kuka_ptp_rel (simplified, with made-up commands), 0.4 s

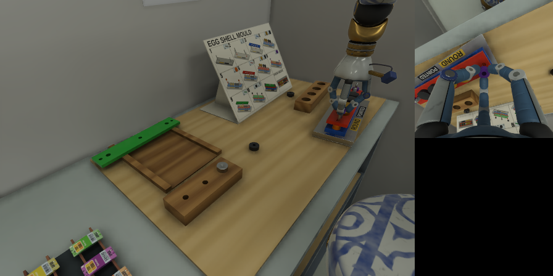R joints 28 32 -27 105 19 48 -102, 354 -342 112, 0 1 -100, 80 60 0, 17, tips 0 -16 146, 15 8 147, -14 8 146. Torso joints 550. Base. Camera 204 349 425, 60 -58 -55, -72 -69 -5

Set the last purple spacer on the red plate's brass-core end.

PTP_REL {A1 -1.09, A2 0.47, A3 -1.47, A4 0.25, A5 1.32, A6 -0.12, A7 -1.11}
GRIP(2.6)
SET_torso({t1 -1.0})
